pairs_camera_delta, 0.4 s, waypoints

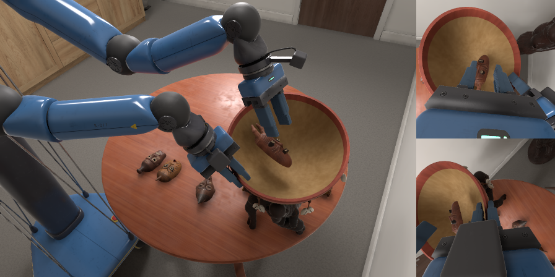R 71 86 642, 63 60 49, -72 69 9, 13. L 152 -29 630, 40 83 38, -67 55 -50, 40. Camera 1557, -8 -69 -72

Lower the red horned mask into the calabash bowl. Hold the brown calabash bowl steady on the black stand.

R: position x=+0 y=-1 z=+0 rotation rx=+0.2 ry=+0.3 rz=-0.6 grip=-3 | L: position x=+13 y=+40 z=+31 rotation rx=+0.0 ry=+0.5 rz=-0.4 grip=-5
